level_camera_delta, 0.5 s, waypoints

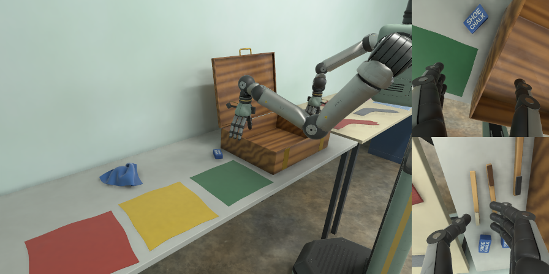R 694 595 1666, -1 100 0, -82 -1 -57, 35, tips 0 -27 145, 23 26 146, 0 26 146, -23 26 146. L 190 516 1242, 0 100 0, 58 0 81, 126, tips 0 76 145, 23 -74 147, 0 -74 147, -23 -74 147. Base. Camera 684, 1 41 91, 100 -2 0

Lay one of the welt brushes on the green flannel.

R510530505500500500496t500501500i500498500m500498500r500498500 L499500500500500500500
